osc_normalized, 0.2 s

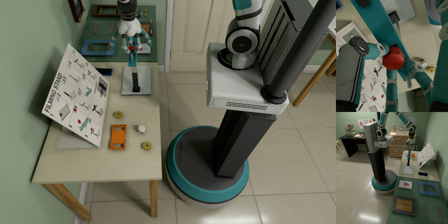R 511 -77 1040, 0 0 -100, -29 96 0, 26, tips 0 -20 145, 88 -29 145, 13 19 145, -12 16 146, -88 -29 146. Base. Camera 281 752 1647, 3 -62 -78, -99 -11 5

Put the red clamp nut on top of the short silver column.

[0.000, 0.000, -0.007, 0.000, 0.000, 0.000, 0.86, 0.000, 0.000, 0.000, 0.000, 0.000, 0.000, 0.000, 0.000, 0.000, 0.000, 0.000, 0.000, 0.000, 0.000, 0.000, 0.000, 0.000, 0.000]
